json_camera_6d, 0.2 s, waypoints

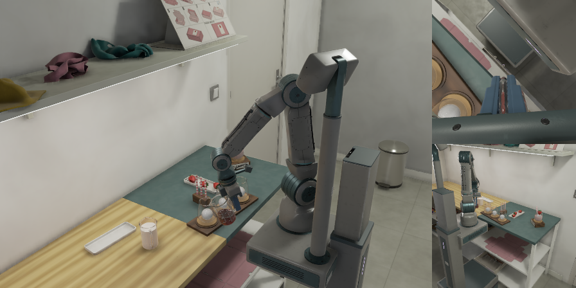R 81 241 1534, 29 83 47, 30 39 -87, 8. Base. Camera 1015, -2 -91 -42
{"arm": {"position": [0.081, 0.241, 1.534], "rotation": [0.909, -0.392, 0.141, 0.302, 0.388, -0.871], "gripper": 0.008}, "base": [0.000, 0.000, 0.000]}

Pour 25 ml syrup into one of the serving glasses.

{"arm": {"position": [0.119, 0.219, 1.574], "rotation": [0.892, -0.446, 0.071, 0.269, 0.397, -0.878], "gripper": 0.000}, "base": [0.000, 0.000, 0.000]}
